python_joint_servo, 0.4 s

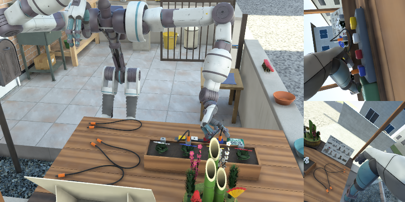R joints 120 21 -63 112 70 -114 81, 597 69 567, 1 0 -100, 100 0 1, 119, tips 21 -14 152, 30 130 154, 6 130 155. L joints -5 103 -29 107 128 44 -93, 570 710 85, 57 68 -46, -79 61 -7, 44, tips 21 -13 152, 22 -100 151, 8 -54 92. Torso joints 497. Camera 1709 598 926, -85 -17 -50, -19 98 -2
right.servo_j([2.096, 0.360, -1.094, 1.955, 1.223, -1.987, 1.408])
right.gripper.move(0.119)
right.move_thumb(0.021, -0.014, 0.152)
right.move_index(0.030, 0.130, 0.154)
right.move_middle(0.006, 0.130, 0.155)
left.servo_j([-0.093, 1.790, -0.515, 1.864, 2.231, 0.767, -1.621])
left.gripper.move(0.044)
left.move_thumb(0.021, -0.013, 0.152)
left.move_index(0.022, -0.100, 0.151)
left.move_middle(0.008, -0.054, 0.092)
torso.move(0.497)

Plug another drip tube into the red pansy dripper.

right.servo_j([2.091, 0.363, -1.096, 1.956, 1.222, -1.984, 1.406])
left.servo_j([0.023, 1.796, -0.619, 1.899, 2.229, 0.743, -1.589])
left.move_thumb(0.021, -0.014, 0.151)
left.move_index(0.021, -0.103, 0.153)
left.move_middle(0.008, -0.054, 0.093)
torso.move(0.498)
